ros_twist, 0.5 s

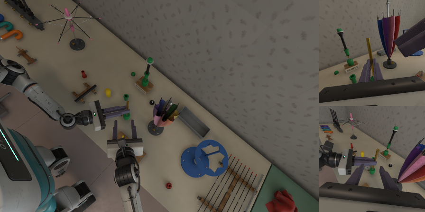R 443 -54 183, 47 69 -55, 83 -56 0, 60. L 506 15 119, 93 -32 -16, -32 -95 0, 10. Base. Camera 302 -237 935, 39 19 -90, 75 -63 19

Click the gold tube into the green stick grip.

right_twist: {linear: {x: 0.000, y: 0.000, z: 0.000}, angular: {x: 0.00, y: 0.00, z: 0.00}}
right_gripper: {position: 0.060}
left_twist: {linear: {x: 0.000, y: 0.000, z: 0.027}, angular: {x: -0.01, y: -0.05, z: 0.00}}
left_gripper: {position: 0.032}
cmd_vel: {linear: {x: 0.000, y: 0.000}, angular: {z: 0.000}}
